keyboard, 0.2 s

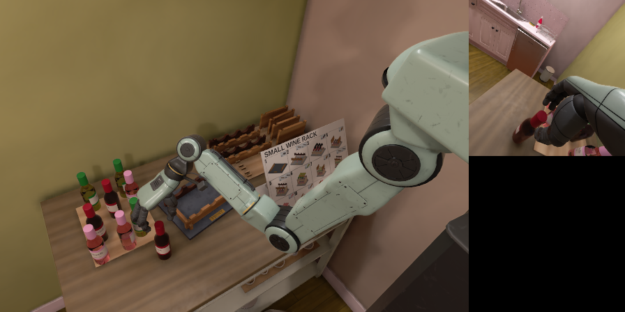R -186 815 541, -1 100 -8, -87 -5 -48, 54, tips 19 20 149, 31 93 150, 8 93 150, -13 48 79. Base. Camera 1012, 4 70 72, 100 -6 0

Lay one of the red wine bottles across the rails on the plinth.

> a3 r3 w8 k6 e5 z7
